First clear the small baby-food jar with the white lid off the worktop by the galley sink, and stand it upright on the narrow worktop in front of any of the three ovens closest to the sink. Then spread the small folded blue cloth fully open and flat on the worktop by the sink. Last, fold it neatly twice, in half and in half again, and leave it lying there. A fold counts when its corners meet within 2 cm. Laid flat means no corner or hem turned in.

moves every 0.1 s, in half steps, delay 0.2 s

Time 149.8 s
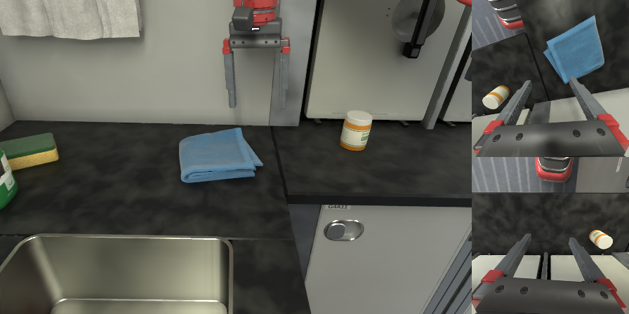C532 R614540380500600500400500509080e641478339 L510556383507600501401506511080e537489345

L454496477498454509500
L464496481498462507500
L477496485499474504500
hold
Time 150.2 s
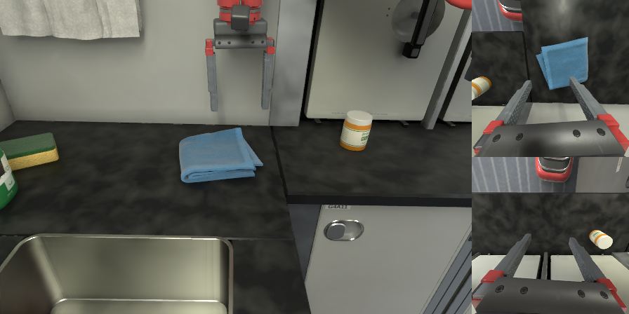C532 R614540380500600500400500509080e641478339 L501556380501600500401502483080e535489344

hold
L499498496
hold
hold
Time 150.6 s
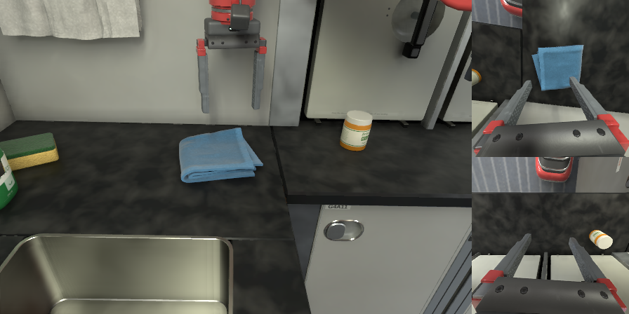C532 R614540380500600500400500509080e641478339 L500556379501600500403501477080e534489344

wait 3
L502498499
hold
hold
L501498498
hold
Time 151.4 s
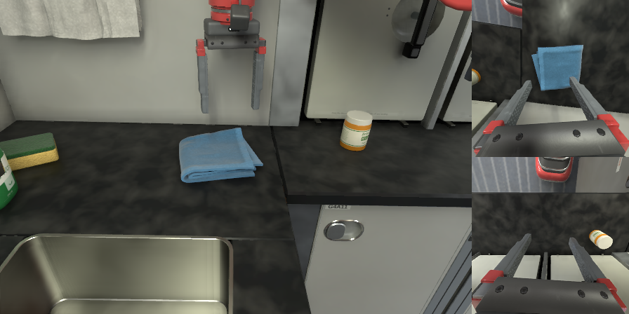C532 R614540380500600500400500509080e641478339 L500556380501600500403501477080e534489344

hold
L503514497498502501460
L506532498498502501460
L508556498498504501460
L508570500498504501472
L508574500
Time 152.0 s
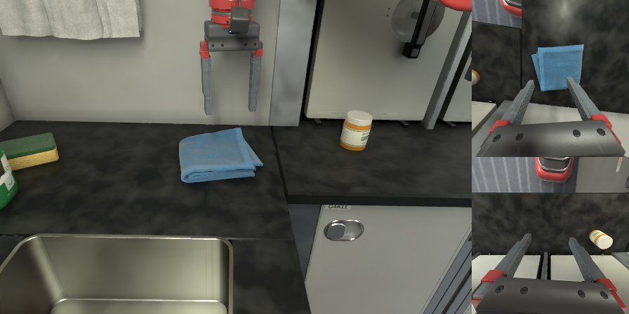C532 R614540380500600500400500509080e641478339 L500560380501600499402500478047e534491345

L508572500500504500500
L507564496500504500500
L504556499
L503548497500502500500
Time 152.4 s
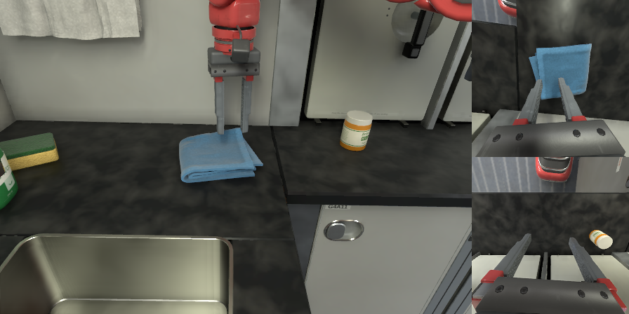C532 R614540380500600500400500509080e641478339 L501570380501600498402500480033e534496345

L503542497
L501528498
hold
hold
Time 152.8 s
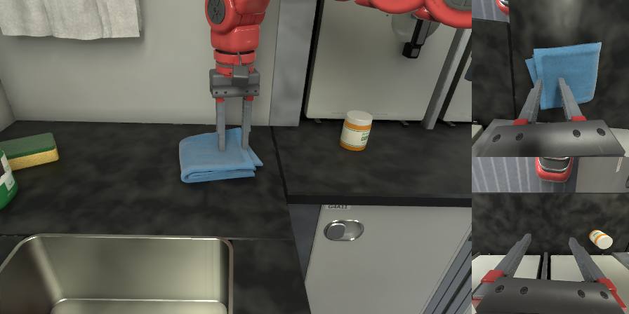C532 R614540380500600500400500509080e641478339 L501578380501600498402500481033e534499345

L501502498
hold
hold
L501502504500492500500
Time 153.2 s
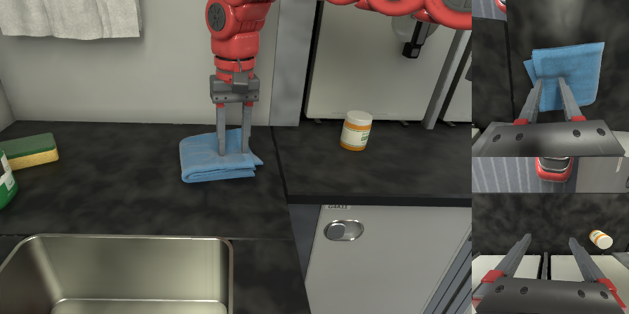C532 R614540380500600500400500509080e641478339 L501579380500600498402500481033e534499345

L502500508500482500500
L502502516502470499500
L502502524502460501500
L502502529502452501500
L502502531502448501500
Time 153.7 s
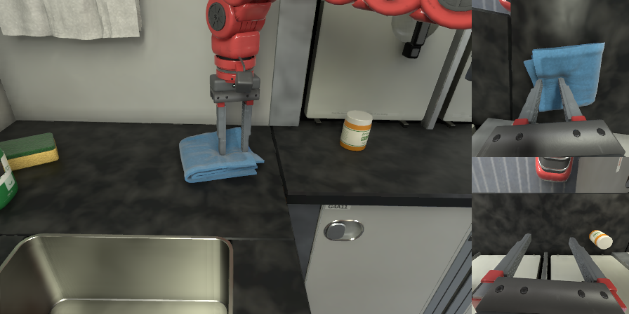C532 R614540380500600500400500509080e641478339 L501579382500600498406500467033e533499346

L502502531504446501500
L500502531504446501500
L500500529505446503500
L498500530505446503500
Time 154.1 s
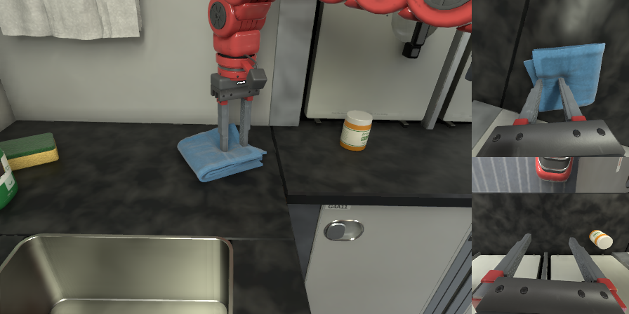C532 R614540380500600500400500509080e641478339 L502579386500600499416500446033e532499349

L498502530505446503500
L497502528505444503500
L497502528505446503500
L494500524504446505500
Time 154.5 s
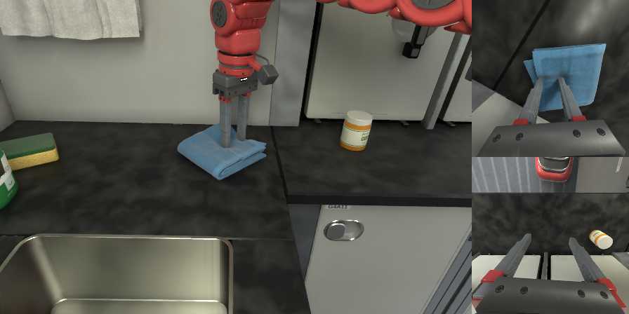C532 R614540380500600500400500509080e641478339 L501578391498600501436500423033e532499351

L494500524504446505500
L494502522504446507500
L494502522504446507500
L493502521505446509500
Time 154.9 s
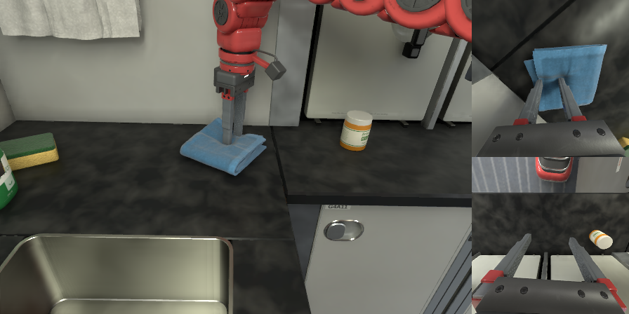C532 R614540380500600500400500509080e641478339 L501578395496600501456499410033e531500353

L493500521505446509500
L493502519503448512500
L494500516503454510500
L495502512503462510500
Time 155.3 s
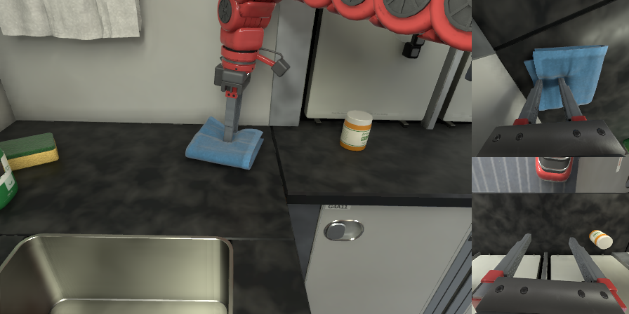C532 R614540380500600500400500509080e641478339 L499578398490599501484499401033e532502355

L498500507502474506500
hold
L500500500
hold
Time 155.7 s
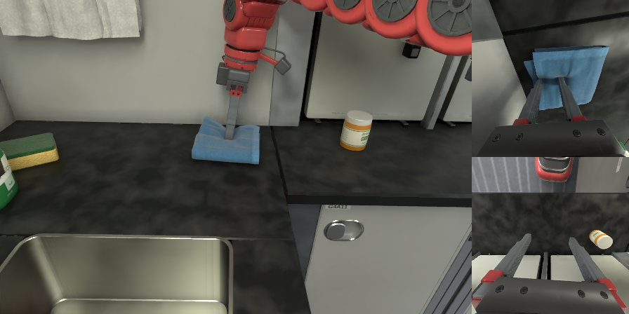C532 R614540380500600500400500509080e641478339 L499578400487599500498499400033e532503357

hold
hold
L501502498502500501496
hold
L501502498501500502496
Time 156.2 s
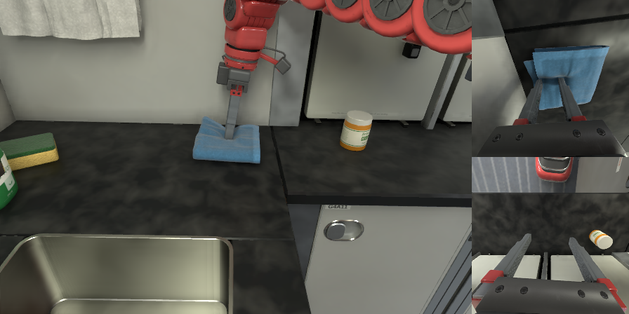C532 R614540380500600500400500509080e641478339 L499578400486599500498500400032e532502357

L501500498500500500496
hold
L501500496500500500496
hold
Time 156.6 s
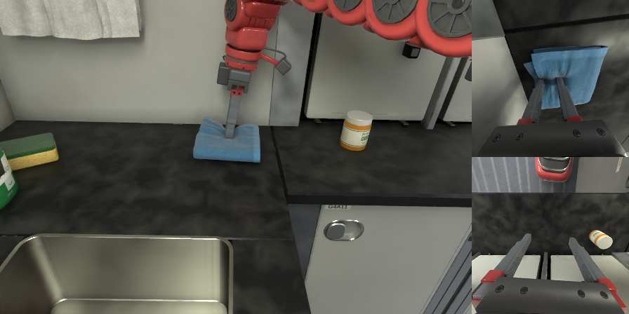C532 R614540380500600500400500509080e641478339 L499578400486599500498500400026e532503357

L501500496500500500496
hold
L501502498502498499496
hold
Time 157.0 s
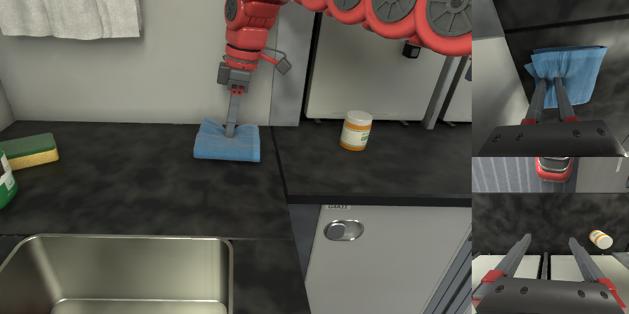C532 R614540380500600500400500509080e641478339 L499578400486599500498500400019e532503357

L501502498500500500496
L501500496500500500500
L501500496500500500497
hold
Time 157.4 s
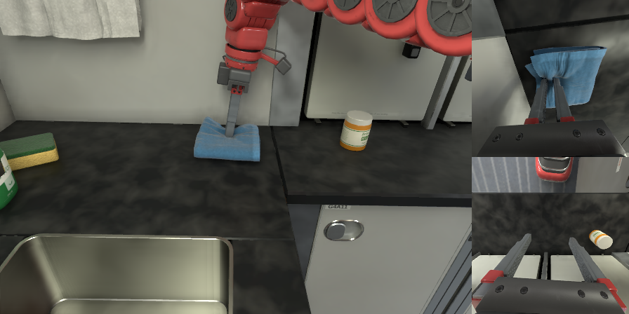C532 R614540380500600500400500509080e641478339 L499578400486599500498500400013e532503357

L501502496500500500497
hold
hold
hold
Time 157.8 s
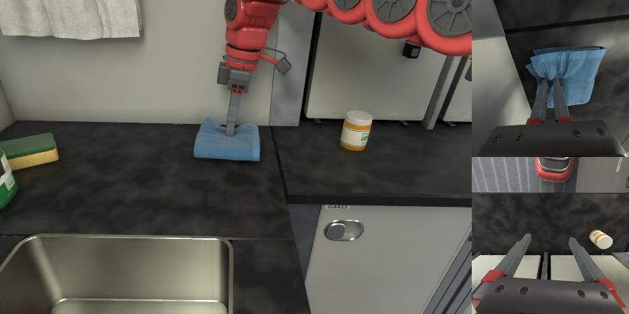C532 R614540380500600500400500509080e641478339 L499578400486599500498500400009e532503357

L501500496500500500497
L501500496500500500505
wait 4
L500490492502500493500
L500478484503500487500
L498456469503500474500
L498438455503502464500
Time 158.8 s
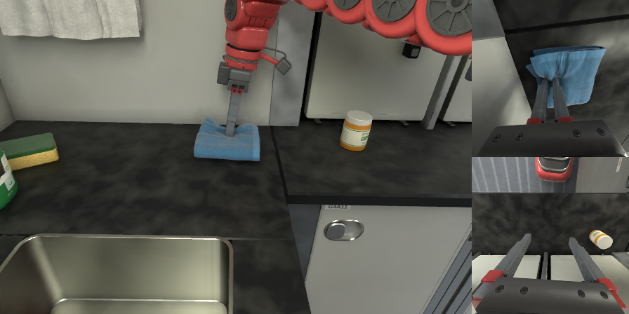C532 R614540380500600500400500509080e641478339 L499578400487599500498500400009e532501356

L498428440501502456500
L498426430501504452500
L496436418500504448500
L497448412502504446500
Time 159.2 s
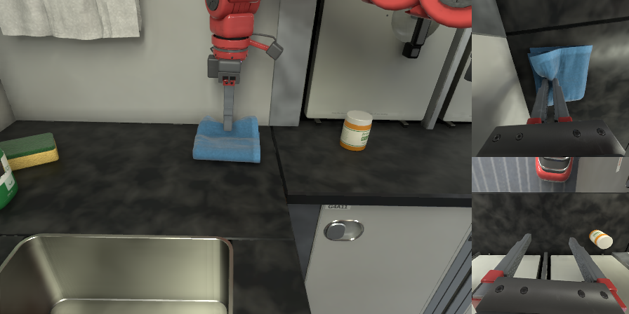C532 R613540380500600500400500509080e641478339 L498570395504600502498502400009e522490352

L494460410502506446500
L496472408504506447500
L494482402507508448500
L493494398509508448500e395522427
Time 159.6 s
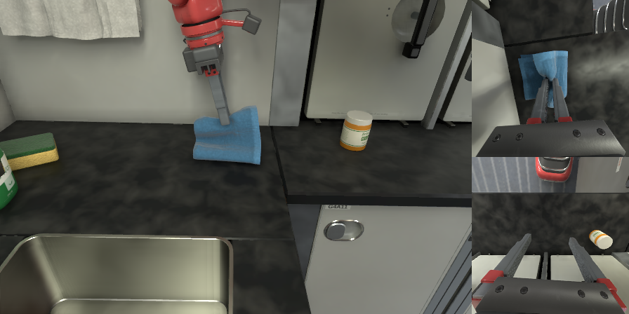C532 R613540380500600500400500509080e641478339 L497563381533595502496503400009e507484343

L494510394510508452500e397524425
L494526394511508458500
L495546404512506468500
L494556419511504478500
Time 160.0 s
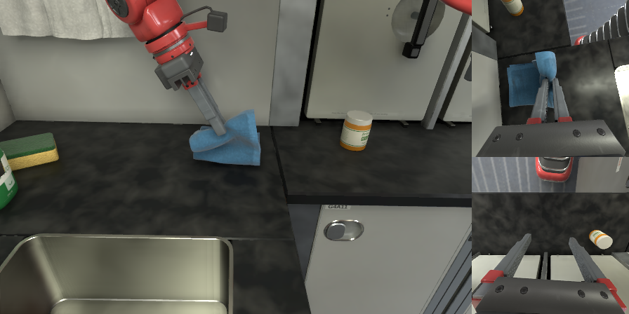C532 R613540380500600500400500509080e641478339 L496563369553585503493508401009e492487333

L498558438509504489500
L500550454
L501534473
L502518483
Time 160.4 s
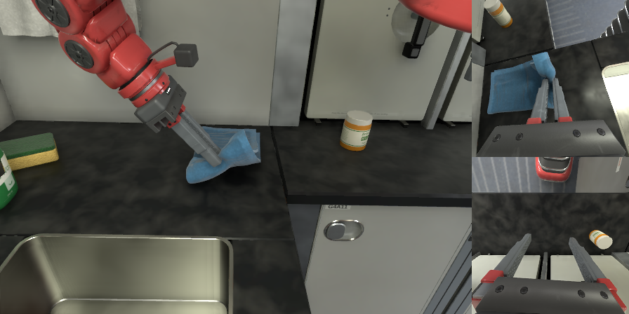C532 R613540380500600500400500509080e641478339 L495573356563578507492515401009e486493326

hold
hold
hold
hold
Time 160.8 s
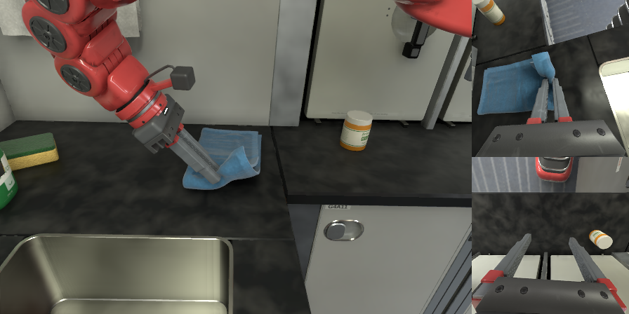C532 R613540380500600500400500509080e641478339 L495575355562578507492515402009e485494325

L503498497502500499522
hold
hold
L501496498
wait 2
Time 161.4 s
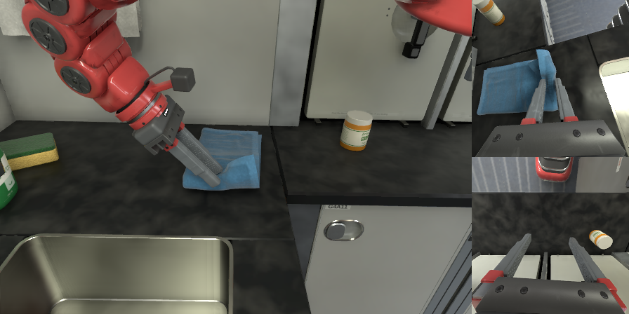C532 R613540380500600500400500509080e641478339 L495575355563577508492516402031e485494324

L502494493497498505500
L500490485491498513500
L499478482485498521500e543458513
L500466477481498530500e579466524
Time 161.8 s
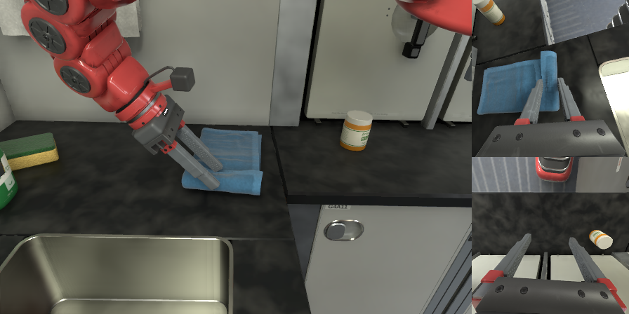C532 R613540380500600500400500509080e641478339 L495575354561579506492514401031e485493324

L501458475476498535500e615482535
L504450478471498539500e631492547
R503498497 L506448484467496540500e629498554
L508446492465492540500
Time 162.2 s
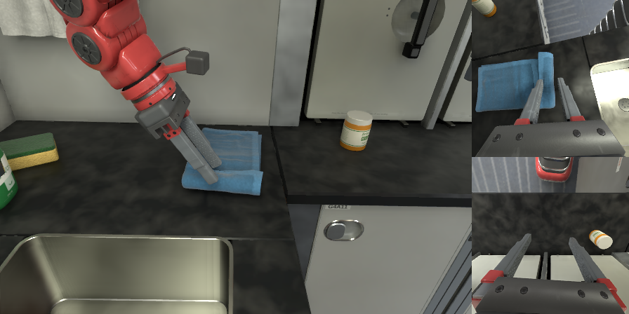C532 R614540380500600500400500509080e641478339 L494570352548588500492504400031e498488327

L507448502467486540500
L511454509469476538500
R501498498 L515462517472468535500
L518470522477462531500
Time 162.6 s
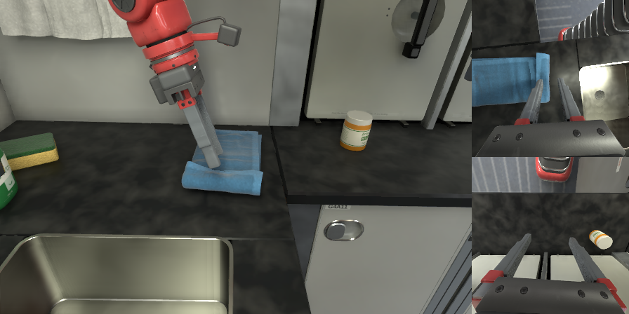C532 R613540380500600500400500509080e641478339 L495562352529595486501485401031e515488334

L519478526483458528500
L518482528488456524500
L516486529492452523500
L518490528493452521500
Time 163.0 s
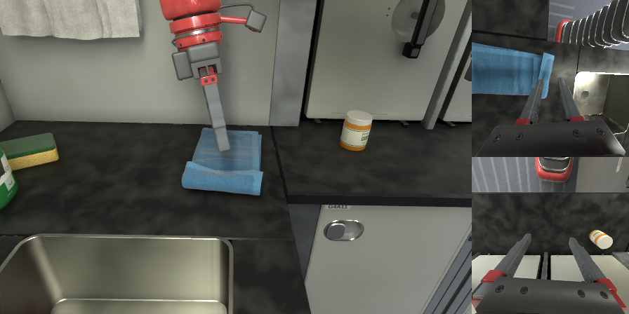C532 R614540380500600500400500509080e641478339 L498559355519596482521478405031e524487339

L521492530495450520500
L521494530495450520500
L521494530497450519500
L518494528497450519500
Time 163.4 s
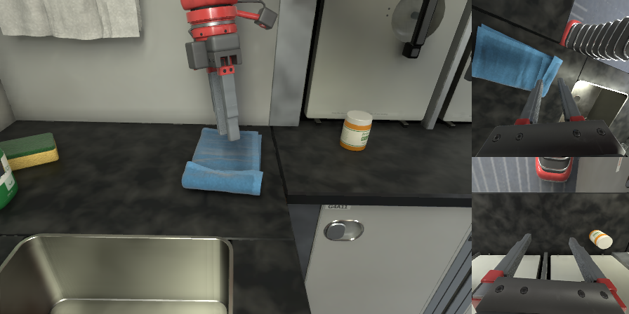C532 R613540380500600500400500509080e641478339 L500558360514598483546479414031e529488341

L519492530499450519500
L518492528501450518500
L519492530502450516500
L518492528502450516500
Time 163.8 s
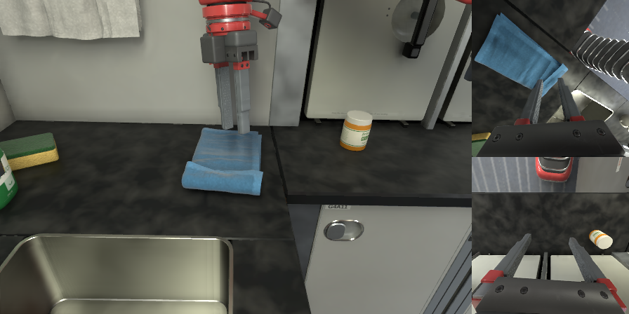C532 R613540380500600500400500509080e641478339 L503558365508598485568483429031e534488342

L518492528504448514500
L518492528504448514500
L518492528504448514500
L521492530503448512500
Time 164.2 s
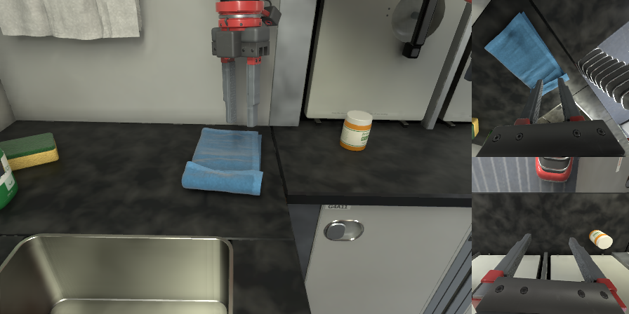C532 R613540380500600500400500509080e641478339 L505557370504599488587491452031e538488343

L521494530503448512500
L518494528505448509500
L515494525504452507500
L512494520504460505500
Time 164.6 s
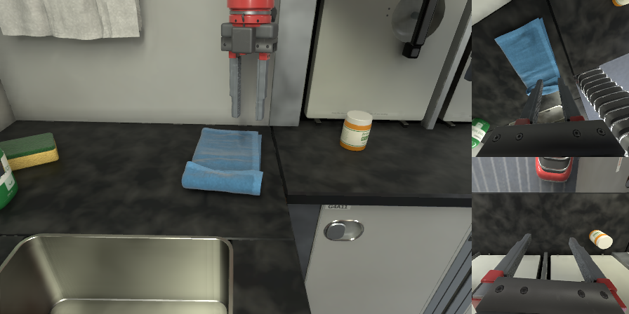C532 R613540380500600500400500509080e641478339 L508556374501599489596496473031e541488345

L510494514501472504500
hold
L505496503501492502500
hold
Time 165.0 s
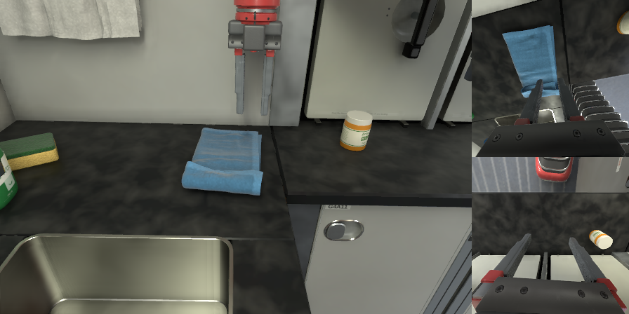C532 R613540380500600500400500509080e641478339 L509556377501600490600499491031e542487346

hold
hold
L491510490500500500526
L479526483
L458552468496500501500
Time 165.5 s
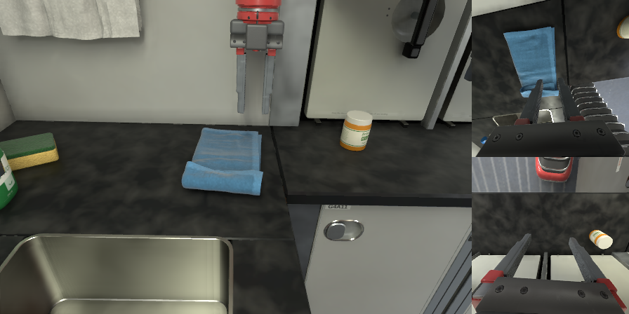C532 R613540380500600500400500509080e641478339 L510556377500600491600499492031e542487346

L440576456492500502500
L438592446490500503500
L444598445488500503500
L459586441484500502500
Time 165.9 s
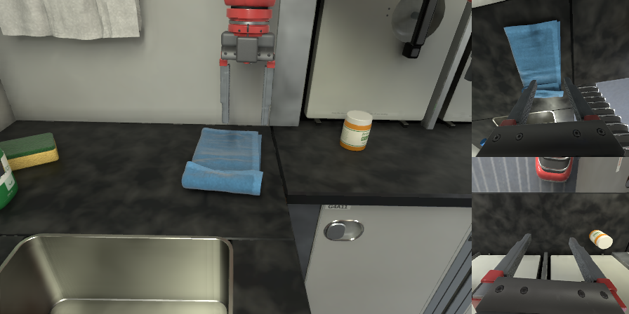C532 R614540380500600500400500509080e641478339 L504563373500599488600499492057e537492345

Re501498504 L475570430480500503500e481542499
L487540414474500503500e493520498
L492508401472502503500e502502493
L496468400471502500500e502486493
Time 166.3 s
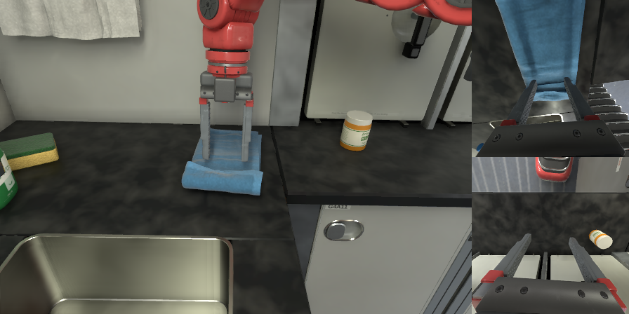C532 R613540380500600500400500509080e641478339 L497578363499598478600500492057e533499344

Re495498505 L496438410472502497500e501476496
Re495498505 L501418450484500496500e502478499
Re495498505 L504408493499500496500e505470503
L515406533512498497500
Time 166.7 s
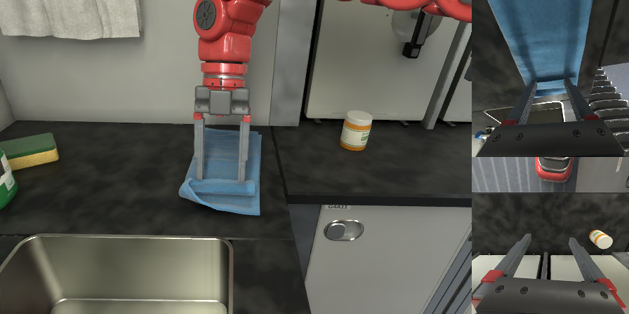C532 R613540380500600500400500509080e641478339 L496572350499594466600498491057e534496343

L534416572520500499500
L549426603527500501500
L564442619528500503500
L569456622523500502500
